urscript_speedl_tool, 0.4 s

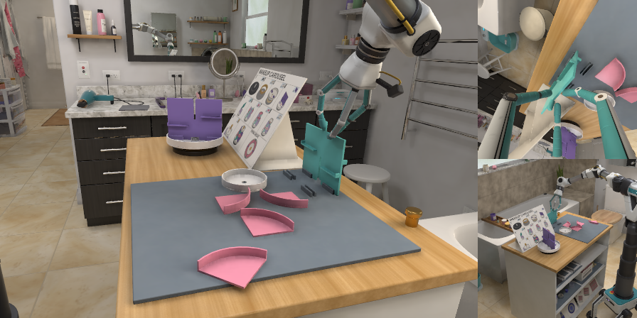R 228 191 806, -15 86 48, -96 0 -30, 26, tips 0 -19 200, 17 9 199, -17 10 199. Base. Camera 1219, 1 32 95, 100 -3 0

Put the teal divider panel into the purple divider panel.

speedl(in_tool([0.018, -0.002, 0.032, 0.00, 0.00, 0.00]), a=5)
rq_move(217)
set_thumb([0.000, 0.000, 0.000])
set_index([0.000, 0.000, 0.000])
set_middle([0.000, 0.000, 0.000])
set_base([0.000, 0.000, 0.000])
